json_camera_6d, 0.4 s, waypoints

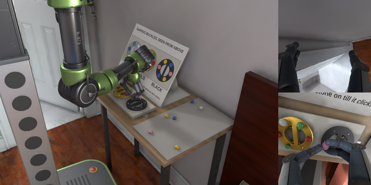R -34 16 1277, 1 84 54, 77 34 -54, 9, tips 0 -13 129, 12 12 131, -12 13 130. L -299 -568 1791, 9 15 98, 16 97 -16, 126, tips 0 75 145, 12 -74 147, -12 -74 147. Base. Camera 749, -1 -84 -54
{"right": {"position": [-0.034, 0.016, 1.277], "rotation": [0.640, -0.420, 0.643, 0.768, 0.341, -0.542], "gripper": 0.009, "thumb": [0.000, -0.013, 0.129], "index": [0.012, 0.012, 0.131], "middle": [-0.012, 0.013, 0.130]}, "left": {"position": [-0.299, -0.568, 1.791], "rotation": [0.983, -0.174, -0.063, 0.162, 0.973, -0.164], "gripper": 0.126, "thumb": [0.000, 0.075, 0.145], "index": [0.012, -0.074, 0.147], "middle": [-0.012, -0.074, 0.147]}, "base": [0.000, 0.000, 0.000]}

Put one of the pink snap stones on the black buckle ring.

{"right": {"position": [-0.035, 0.023, 1.284], "rotation": [0.640, -0.422, 0.642, 0.768, 0.338, -0.544], "gripper": 0.006, "thumb": [0.000, -0.011, 0.129], "index": [0.012, 0.010, 0.129], "middle": [-0.012, 0.013, 0.130]}, "left": {"position": [-0.299, -0.568, 1.791], "rotation": [0.983, -0.172, -0.063, 0.160, 0.974, -0.159], "gripper": 0.126, "thumb": [0.000, 0.075, 0.145], "index": [0.012, -0.074, 0.147], "middle": [-0.012, -0.074, 0.147]}, "base": [0.000, 0.000, 0.000]}
